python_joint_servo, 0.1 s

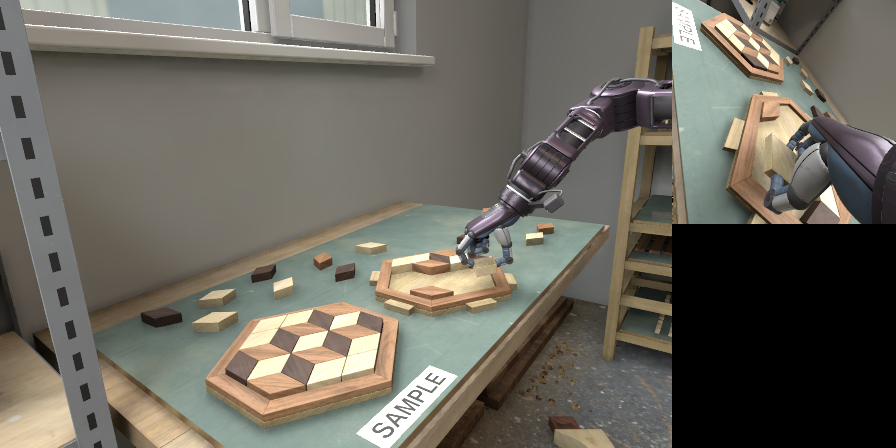R joints 93 24 -111 103 52 -50 68, 517 34 60, -1 1 -100, 87 49 0, 21, tips 14 16 90, 14 62 92, 5 37 53, -8 35 48, -18 34 43. Torso joints 592. Base. Camera 274 788 359, 58 -77 -26, -80 -59 -5
arm.servo_j([1.618, 0.414, -1.935, 1.793, 0.904, -0.866, 1.193])
arm.gripper.move(0.021)
arm.move_thumb(0.014, 0.016, 0.090)
arm.move_index(0.014, 0.062, 0.092)
arm.move_middle(0.005, 0.037, 0.053)
arm.move_ring(-0.008, 0.035, 0.048)
arm.move_little(-0.018, 0.034, 0.043)
torso.move(0.592)
base.move(0.000, 0.000, 0.000)

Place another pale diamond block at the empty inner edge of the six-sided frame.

arm.servo_j([1.589, 0.396, -1.922, 1.788, 0.848, -0.918, 1.280])
arm.gripper.move(0.005)
arm.move_thumb(0.014, 0.022, 0.088)
arm.move_index(0.015, 0.054, 0.089)
arm.move_middle(0.005, 0.038, 0.053)
